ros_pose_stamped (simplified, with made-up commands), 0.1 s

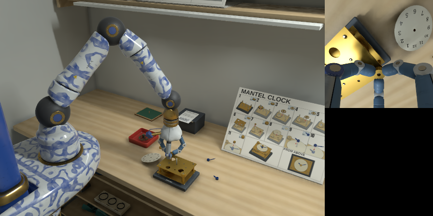R 372 -281 62, 0 -1 -100, 93 36 0, 14, tips 0 -15 131, 13 7 131, -13 7 131. Base. Camera -446 -791 766, 74 50 -45, 56 -83 0
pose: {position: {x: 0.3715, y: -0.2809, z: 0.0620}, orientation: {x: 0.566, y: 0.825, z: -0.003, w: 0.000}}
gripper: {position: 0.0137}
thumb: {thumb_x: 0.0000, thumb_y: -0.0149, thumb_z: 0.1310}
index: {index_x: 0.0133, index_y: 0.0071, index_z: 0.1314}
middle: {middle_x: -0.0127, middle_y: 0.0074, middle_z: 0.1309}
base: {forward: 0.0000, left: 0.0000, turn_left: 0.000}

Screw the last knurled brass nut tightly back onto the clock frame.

pose: {position: {x: 0.3716, y: -0.2810, z: 0.0628}, orientation: {x: 0.753, y: 0.658, z: -0.003, w: 0.000}}
gripper: {position: 0.0000}
thumb: {thumb_x: 0.0000, thumb_y: -0.0054, thumb_z: 0.1245}
index: {index_x: -0.0012, index_y: -0.0004, index_z: 0.1199}
middle: {middle_x: 0.0008, middle_y: -0.0001, middle_z: 0.1204}
